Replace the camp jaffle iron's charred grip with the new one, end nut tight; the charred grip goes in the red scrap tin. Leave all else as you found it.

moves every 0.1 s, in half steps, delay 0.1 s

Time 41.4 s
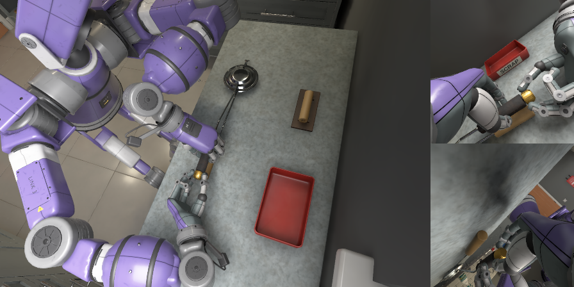C563 R469642301533500594414541531019t516529625i524563626m506563626r490540566e404619262 L474640314500600500406500533019t515472624i521438625m504438625r487439621e490589387

R500500500498498498500i500496500m500499500
R500498500496500492500t500508498i499497499m500497498
R502498500494500478500t501516496i499495498m500495497r500500497
R500500500481500446500t502521494i498492497m500492496
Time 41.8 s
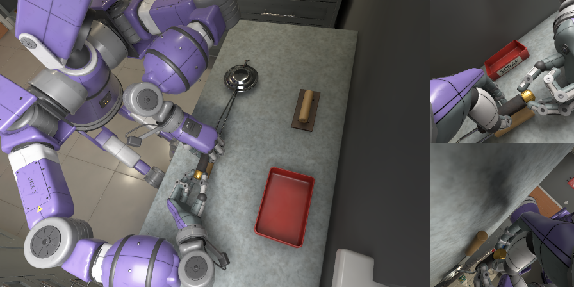C563 R469642301533500594415544529017t515528625i524560626m506561626r490540566e403618262 L474640314500600500406500533019t515472624i521438625m504438625r487438621e490589387

R500500500469500412500t501518494i499491496r500500497
R498500500465500398500t501518494i498491496m500491496r500500497e412488467
R498500498463500394500
R498502498463500394500i498491497r500500497
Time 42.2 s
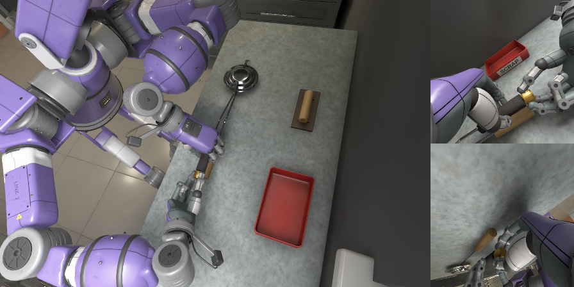C563 R469641301533499594452586517014t516531624i524559625m506560625r490540562e391616256 L474640314500600500406500533019t515472624i521438625m504438625r487438621e490589387

R498502498463500394500
R498502498463500394500t499518494r500501497e404516493
R498502498463502394500
R498502498465502398500
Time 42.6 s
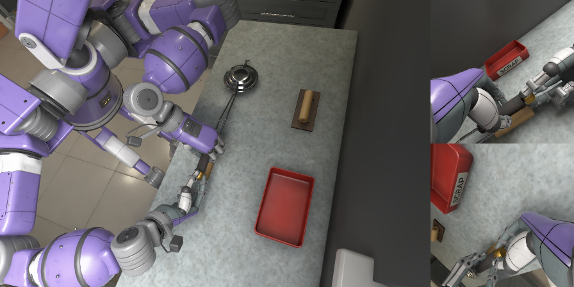C563 R469641301532500595528595490014t517531624i524560625m507560625r490540559e371619253 L474640314500600500406500533019t515472624i521438625m504438625r487438621e490589387

R498500498465500398500m499492497r500501498
R498500498467500404500
R500502498471500410500
R500504496477502430500m500491496r500502499
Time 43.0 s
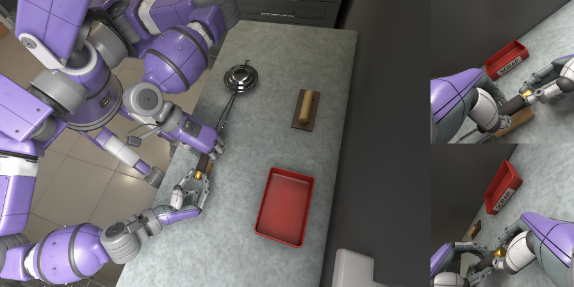C563 R469641301532501595584547471013t517532624i524560625m506560625r490542556e358628256 L474640314500600500406500533019t515472624i521438625m504438625r487438621e490589387

R498504494490502464500 L500500500
hold
hold
R500500500500500500500
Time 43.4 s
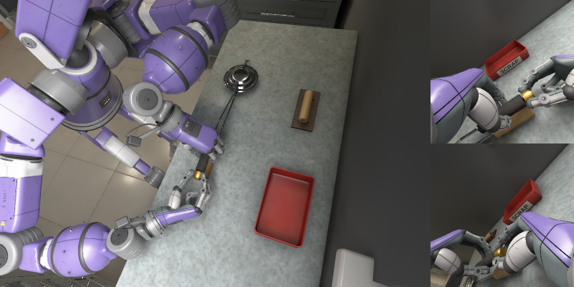C563 R469641301532501595593515468013t517531624i524560625m506560625r490544555e356639260 L474640314500600500406500533019t515472624i521438625m504438625r487438621e490589387

hold
Rt498517495
hold
Rt498515496i499492498m500493497
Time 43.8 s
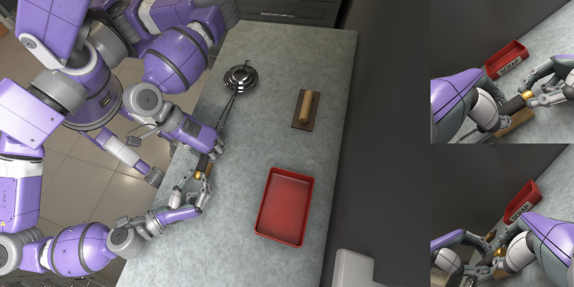C563 R469641301533501595593515468014t517531624i524560625m506560625r490544555e356639260 L474640314500600500406500533019t515472624i521438625m504438625r487438621e490589387

R500502498502500502500t499506498i499497499m500497499
Rt501500500i500501500m500501500
R500502498504500506500t500499500
R500502500506500514500t500499500i500502500m500502500
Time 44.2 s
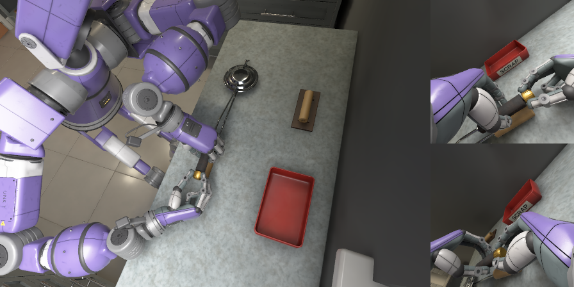C563 R469641301533501595593516468016t517530625i524561626m506561626r490544555e356639260 L474640314500600500406500533019t515472624i521438625m504438625r487438621e490589387

R502502502514500540500t500498500i500502500m500502500
R500500502523500568500t500496500i500505500m500505500
R500500500529500584500t499495499i499506499m500506499r500498504
R500500498531500592500m500505500r500497506
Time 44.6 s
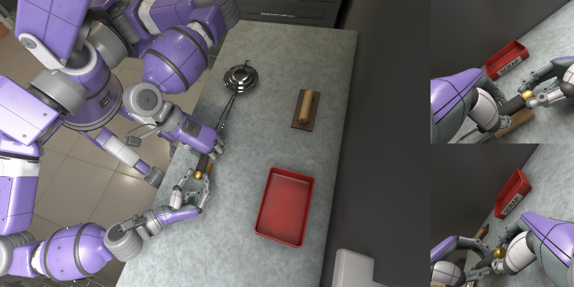C563 R469641301532500595585544471021t517527625i524564626m506564626r490544555e358630256 L474640314500600500406500533019t515472624i521438625m504438625r487438621e490589387

R502500498531500594500t499499500i500502500r500499506
R502500498531502592500t499501500r500499506
R500500500531500592500r500499505e574472497
R500500502531500592500
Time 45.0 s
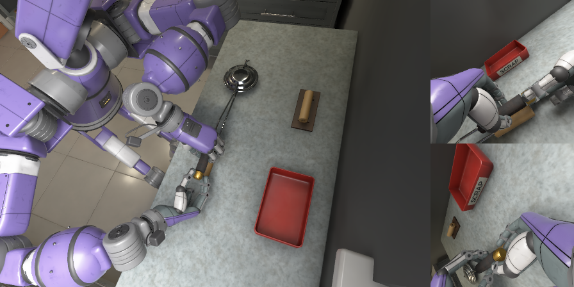C563 R469642300533499594538592488029t516524624i524568625m506569626r490541562e368621253 L474640314500600500406500533019t515472624i521438625m504438625r487438621e490589387

R500498502531500592500
R500498502533500594500
R502498502533498594500e588488519
R502500502533498590500
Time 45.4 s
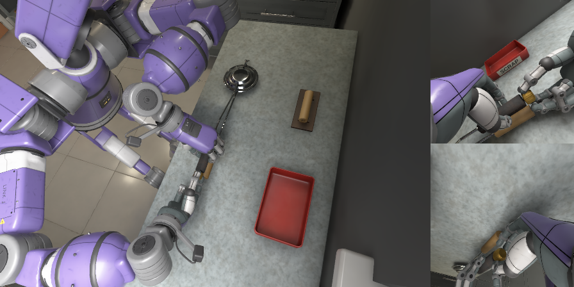C563 R469641300534500594472595510028t515525624i524568626m506569626r490540566e384617255 L474640314500600500406500533019t515472624i521438625m504438625r487438621e490589387

R502500502533500590500
R500500502533500590500
R500500502523498562500
R500502502510498530500
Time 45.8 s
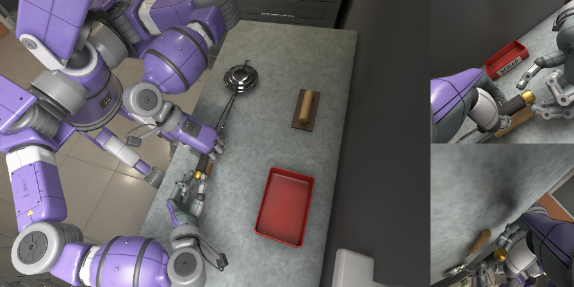C563 R469641300534500594420553529028t515525624i524568626m506569626r490540566e401618260 L474640314500600500406500533019t515472624i521438625m504438625r487438621e490589387

R500500502502500506500
hold
Ri500498500m500498500
Rt500504500i500494500m500494500
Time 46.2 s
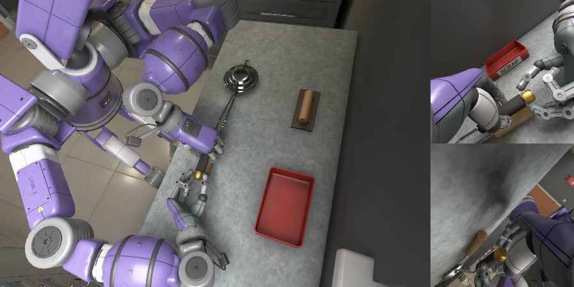C563 R469641301533500594414541530028t515525624i524568626m506569626r490540566e404619262 L474640314500600500406500533019t515472624i521438625m504438625r487438621e490589387

hold
Rt500504501i500494500m500494500
R500500500500500498500t500504500i500494499m500494499
Rt500502500i500494500m500494500
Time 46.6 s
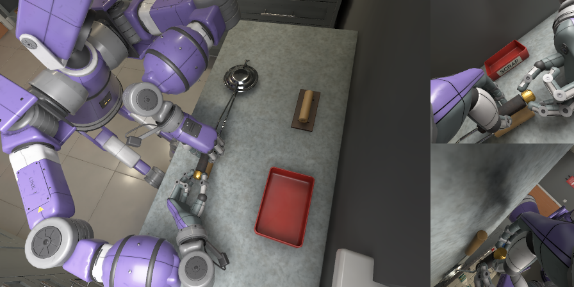C563 R469641301533500594414541530019t515528624i524562626m506563626r490540566e404619262 L474640314500600500406500533019t515472624i521438625m504438625r487438621e490589387

R500500500498500498500t500503499i499498499m500498499
R500500500496500494500t500510497i498496499m500496498r500500499
R502500500496500486500t501517495i498494497m500494496r500500497
R500500500486500456500t501519494i499492497m500492496e470486484
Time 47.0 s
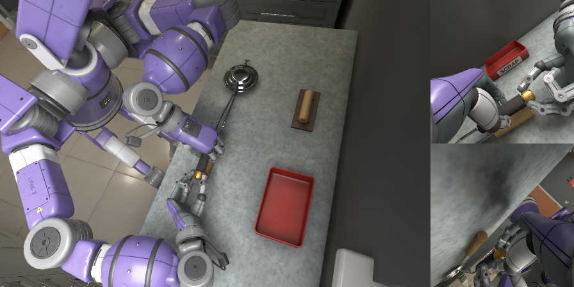C563 R469642301533500594415544529016t515529625i524560626m506560626r490540566e403619262 L474640314500600500406500533019t515472624i521438625m504438625r487438621e490589387

R500500500473500420500i499491497r500500497
R498500498465500400500m499492497r500500497
R498500498463500394500e404496469
R500500498463502394500r500500497
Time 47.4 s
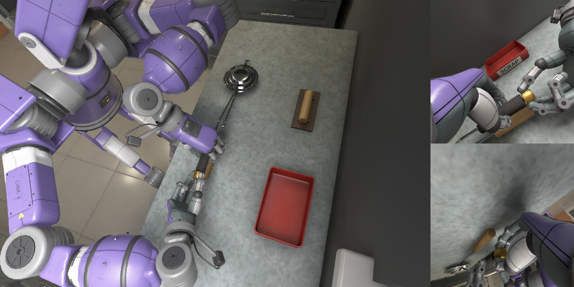C563 R469641301533499595447583519014t515530624i524560625m507560625r490540562e392617257 L474640314500600500406500533019t515472624i521438625m504438625r487438621e490589387

R500500498463500392500
R498500498463500392500r500501497
R498502498463500392500e410522499
R498502498465502396500
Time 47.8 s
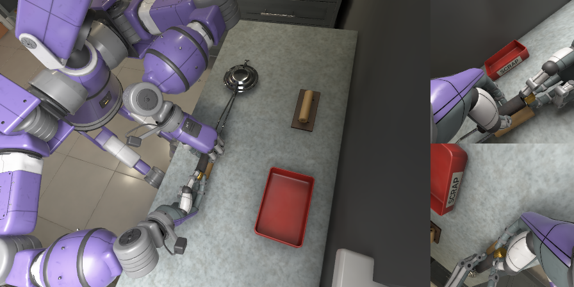C563 R469641301532500595522597493014t516531624i524559625m506560625r490540559e372619253 L474640314500600500406500533019t515472624i521438625m504438625r487438621e490589387

R498502498467502400500r500501499
R498502498467500404500
R498502496469500406500
R498502496473502420500t499516495r500501499
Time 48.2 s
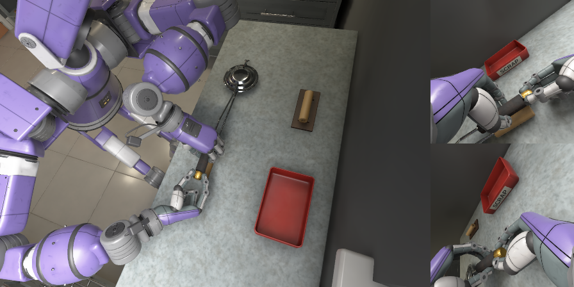C563 R469641301532500595581552473013t517531624i524560625m506560625r490542557e359627255 L474640314500600500406500533019t515472624i521438625m504438625r487438621e490589387

R500504494486502454500
hold
R500504496502500498500
hold
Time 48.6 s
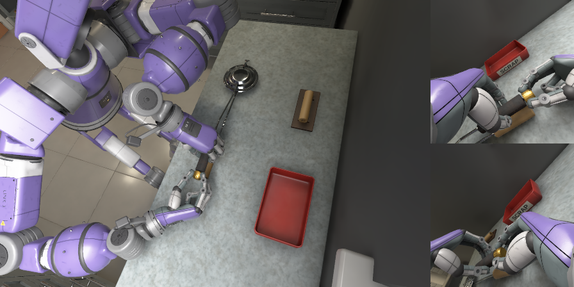C563 R469641301532501595594515468014t517531624i524560625m506560625r490543556e356639260 L474640314500600500406500533019t515472624i521438625m504438625r487438621e490589387

hold
R500500500500500500500t498516495i498491497
hold
hold
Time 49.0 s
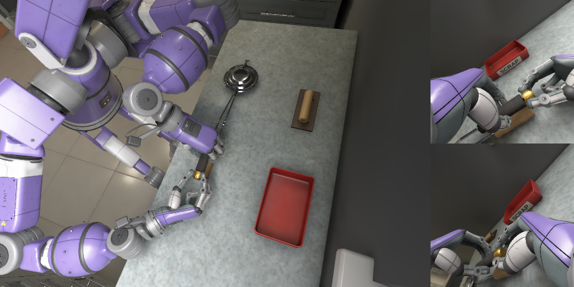C563 R469641301533501595594514468013t516531624i524560625m506560625r490543556e356639260 L474640314500600500406500533019t515472624i521438625m504438625r487438621e490589387

hold
R500500500500500500500
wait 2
Lt501486496
Rt498514496i498493497m500494497
R500502498502500502500t499506499i499497499m500497499
R500504496504500504500t500499500i500501500m500501500
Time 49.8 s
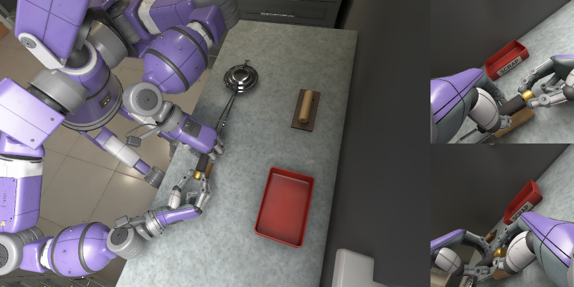C563 R469641301533501595594514467014t516531624i524560625m505560625r490543556e356639260 L474640314500600500406500533019t515472624i521438625m504438625r487438621e490589387

R500504498504500508500
R502502500506500514500t500499500i500501500m500502500
R502500502514500540500t500498500i500502500m500502500
R502500502525500570500t500496500i500505500m500505500
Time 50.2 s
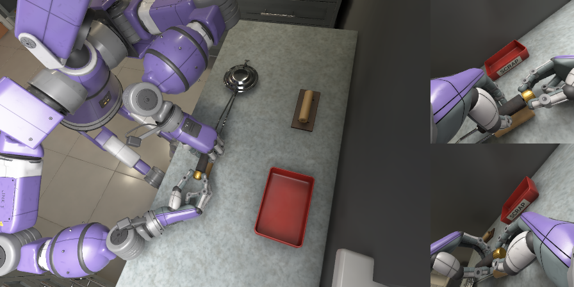C563 R469642301533500595592524469018t516528625i524562626m505562625r490543556e356637259 L474640314500600500406500533019t515472624i521438625m504438625r487438621e490589387

R500500498529500588500t500495500i500507500m500506500r500498505
R500502496531500592500t499497500r500499505
R500500498531500594500t499500500i499502500m501503500r500500506
R502498500531500592500r500499505
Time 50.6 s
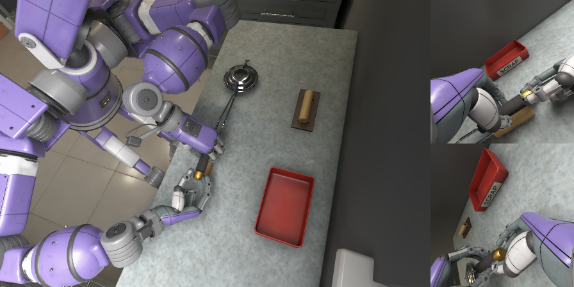C563 R469642300532499595559579481029t515524625i524569626m506568625r490541560e362623254 L474640314500600500406500533019t515472624i521438625m504438625r487438621e490589387

R502498500531500594500r500499505e572470497
R500500502531500592500
R500498502531500592500
R500500502533500592500
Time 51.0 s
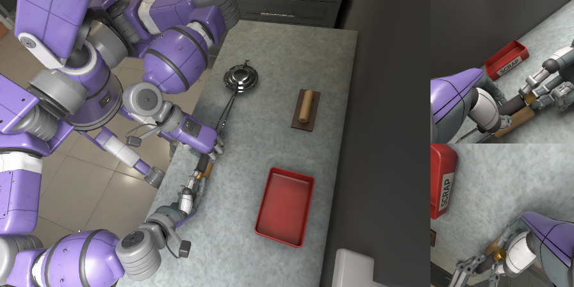C563 R469642300533500594495600502028t515525625i523568626m506568625r490541566e376618253 L474640314500600500406500533019t515472624i521438625m504438625r487438621e490589387

R502500502533500592500e584492519
R502500502533498592500
R502498502533498592500
R500500502531500588500
